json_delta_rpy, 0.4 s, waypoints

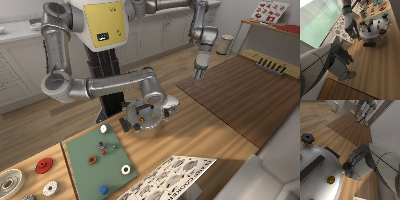R 661 6 160, -1 -2 -100, 11 99 -2, 25, tips 15 31 133, 25 74 135, 7 72 134, -11 43 67. L 603 270 232, 0 0 -100, -57 82 0, 32, tips 15 -27 135, 26 -74 136, 7 -75 136, -11 -43 71. Base. Camera 956 -342 703, -55 44 -71, 61 79 2

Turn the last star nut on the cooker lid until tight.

{"right": {"position": {"x": -1.3, "y": 1.7, "z": 0.0}, "rotation": {"roll": 0.8, "pitch": 0.0, "yaw": -53.5}, "grip": 0.10, "thumb": {"thumb_x": 1.9, "thumb_y": 24.6, "thumb_z": -8.8}, "index": {"index_x": -1.7, "index_y": -13.3, "index_z": -3.6}, "middle": {"middle_x": -0.2, "middle_y": -11.0, "middle_z": -4.0}, "ring": {"ring_x": 0.0, "ring_y": 1.1, "ring_z": -5.0}}, "left": {"position": {"x": 0.2, "y": 1.5, "z": -0.6}, "rotation": {"roll": 0.0, "pitch": -0.2, "yaw": 0.1}, "grip": 0.30, "thumb": {"thumb_x": -0.1, "thumb_y": -0.1, "thumb_z": 0.0}, "middle": {"middle_x": 0.0, "middle_y": 0.1, "middle_z": 0.0}, "ring": {"ring_x": 0.0, "ring_y": 0.0, "ring_z": 0.1}}, "base": {"forward": -0.1, "left": -0.1, "turn_left": 0.0}}
